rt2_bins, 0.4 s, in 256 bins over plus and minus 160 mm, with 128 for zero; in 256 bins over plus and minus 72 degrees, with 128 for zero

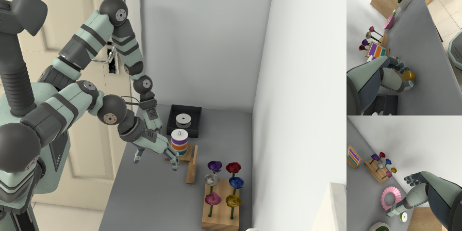R 411 -103 306, 0 0 -100, 100 0 0, 81, tips 13 -10 103, 18 89 104, 3 90 105, -11 90 102. L 362 285 19, 0 1 -100, -47 88 1, 24, tips 13 -21 104, 20 -57 105, 4 -57 105, -8 -34 53. Base. Camera 483 -871 1112, -3 76 -65, 100 4 1

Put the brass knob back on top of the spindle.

0 128 128 128 128 128 128 0 128 128 128 128 128 128 128 128 128 128 128 128 128 128 165 128 128 128 227 126 138 134 129 124 130 128 124 130 128 128 126 128 128 128
